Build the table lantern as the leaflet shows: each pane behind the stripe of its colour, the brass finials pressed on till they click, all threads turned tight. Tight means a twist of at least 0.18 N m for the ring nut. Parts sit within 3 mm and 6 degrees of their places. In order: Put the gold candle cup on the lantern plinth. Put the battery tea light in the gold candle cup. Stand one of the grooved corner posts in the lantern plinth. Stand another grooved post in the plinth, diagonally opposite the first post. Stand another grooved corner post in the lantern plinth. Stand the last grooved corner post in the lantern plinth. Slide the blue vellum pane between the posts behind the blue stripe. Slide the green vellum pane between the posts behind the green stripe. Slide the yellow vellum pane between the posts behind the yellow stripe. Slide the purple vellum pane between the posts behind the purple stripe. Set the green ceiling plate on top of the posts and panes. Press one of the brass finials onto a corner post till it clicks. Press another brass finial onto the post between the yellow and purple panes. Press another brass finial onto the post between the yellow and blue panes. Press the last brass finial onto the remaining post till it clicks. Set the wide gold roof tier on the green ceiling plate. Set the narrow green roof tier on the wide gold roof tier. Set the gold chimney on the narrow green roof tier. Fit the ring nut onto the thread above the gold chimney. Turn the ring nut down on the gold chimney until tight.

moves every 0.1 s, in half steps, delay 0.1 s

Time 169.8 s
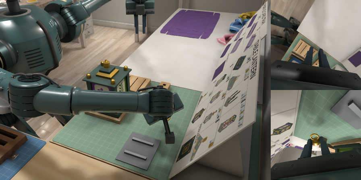C535 R518627399516572568414544474024e435579359 L501592488500600500600500501018e479561556

R486500499481444427500
R486502499479444427500
R486500499478446424500
R488500499475448426500
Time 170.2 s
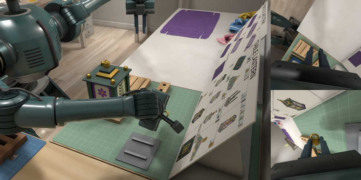C535 R515627398525569568460571442024e426582349 L501592488500600500600500501018e479561556

R488500499473448427500
R486502499471446427500
R486504497469448426500
R486506499467452426500
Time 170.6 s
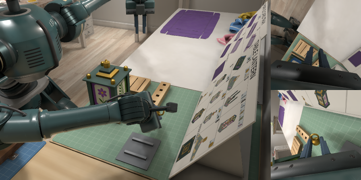C535 R512627398537564567535558426024e419587343 L501592488500600500600500501018e479561556

R486510499465454427500
R488514499465458433500e472526487
R494528500479474460500
R498536500491490485500
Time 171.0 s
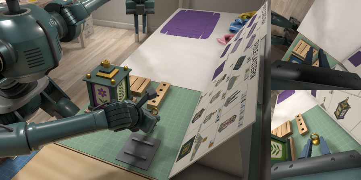C535 R509629398547558566578508438024e411594339 L501592488500600500600500501018e479561556

R498526500 L500500500
hold
R500500500500500500500
hold
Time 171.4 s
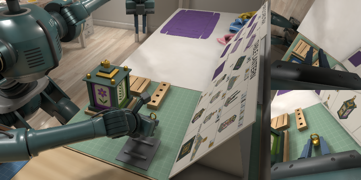C535 R509634398548557566581500441024e411597339 L501592488500600500600500501018e479561556

R500500500
R500506500
R502510500
R502510500
R500510500500502500500
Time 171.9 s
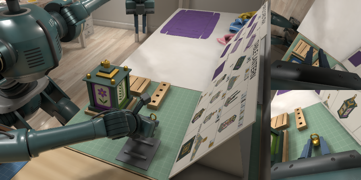C535 R509635398548557567581500441024e411598340 L501592488500600500600500501018e479561556

R500512500
R500512500500500500510
R502506500500500500509
hold
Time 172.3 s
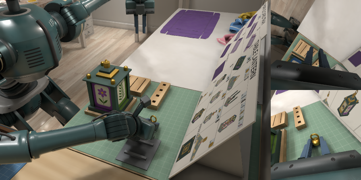C535 R509638398548557566581500441027e411599340 L501592488500600500600500501018e479561556

R500500500
hold
hold
R500472500
R500438500
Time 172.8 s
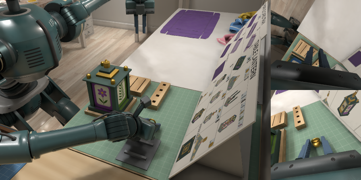C535 R509638398549557566581500441033e411599340 L501592488500600500600500501018e479561556

R500408500498496501500
R498398501495488503500
R495426505481460510500
R491470504465432516506
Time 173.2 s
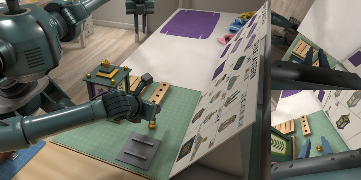C535 R509618398542561567585499447033e412590339 L501592488500600500600500501018e479561556

R489498503457418514500
R489510501452414509500
R492516498451416500500
R495520495452416494500
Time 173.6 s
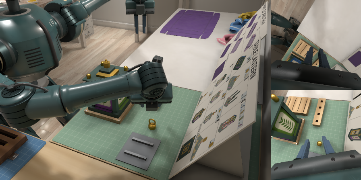C535 R507617398498584555600499506039e432581355 L501592488500600500600500501018e479561556

R498522491454416486500
R502522490458416479500e522468543
R506520491462416472500e501474511
R510522494467420469500e490486489
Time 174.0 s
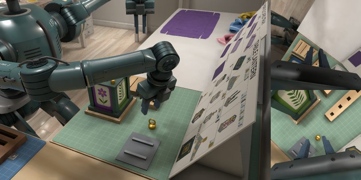C535 R507622396486597518577500564039e441574370 L501592488500600500600500501018e479561556

R509528498478440474500e492494483
R506530500490462483500e492504483
R504520501496482493500
R500508500499496498500
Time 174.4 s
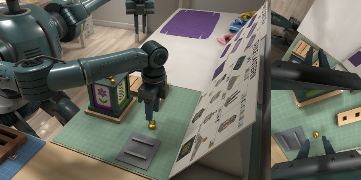C535 R508627396499600501547500588039e439572367 L501592488500600500600500501018e479561556

R500500500
hold
R500502500
R500516502
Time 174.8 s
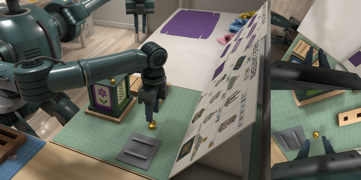C535 R508628396500600500545500589039e439573366 L501592488500600500600500501018e479561556

R498532500
R498542500
R498546500
R500538500
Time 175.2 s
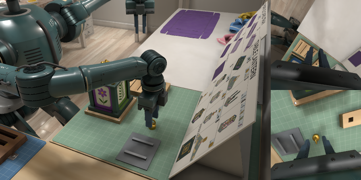C535 R508635396500600500546500589039e439576366 L501592488500600500600500501018e479561556

R500526500
R500512500
hold
hold
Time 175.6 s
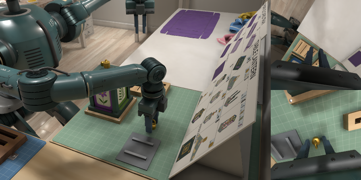C535 R508640396500600500546500589039e439579366 L501592488500600500600500501018e479561556

R500500500500500500475
hold
hold
hold
hold
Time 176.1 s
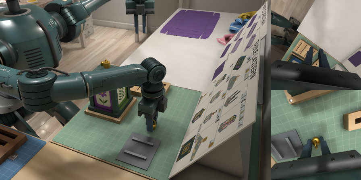C535 R508640396500600500546500589025e439579366 L501592488500600500600500501018e479561556

hold
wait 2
R500478502
R500452500
R502422500
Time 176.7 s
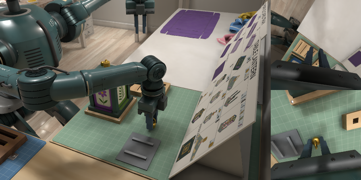C535 R508638396500600500546500589025e439578366 L501592488500600500600500501018e479561556

R500400502500498500500
R489390510500492500500
R477394517500486500500
R459404531500474500500
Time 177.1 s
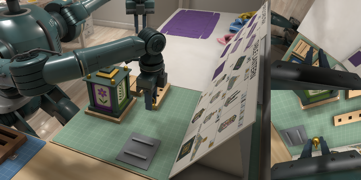C535 R506615398500600500542500591025e438568367 L501592488500600500600500501018e479561556

R443416546500462502500
R431428555500454502500
R425438560502450500500
R423446561502450500500
